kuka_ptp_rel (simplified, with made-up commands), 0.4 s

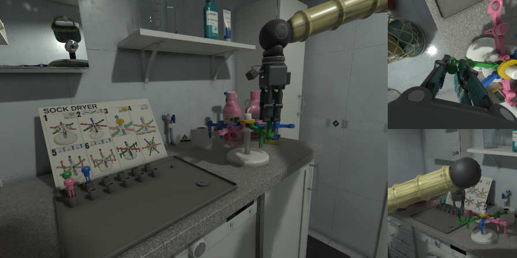R joints 141 63 35 124 103 72 2, 595 -356 207, 3 1 -100, 72 -70 1, 21. Torso joints 754. Base. Camera 326 224 307, 71 -66 -22, -69 -72 -5

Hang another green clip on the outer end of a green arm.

PTP_REL {A1 -2.27, A2 -0.30, A3 -1.06, A4 0.25, A5 -2.28, A6 -2.57, A7 0.82}
GRIP(0.4)
